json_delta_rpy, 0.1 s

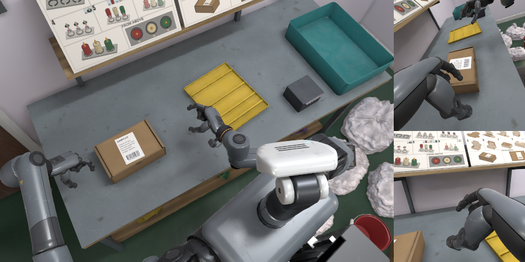R 477 -138 172, 66 41 -63, 71 -62 35, 39, tips 17 9 123, 27 84 125, 6 44 75, -13 40 67. L 543 288 173, -24 -7 -97, -27 96 0, 39, tips 17 -9 123, 27 -84 125, 6 -44 75, -13 -40 67. Base. Camera 59 226 1189, 32 -30 -90, -64 -76 3

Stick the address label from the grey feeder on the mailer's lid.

{"done": true}
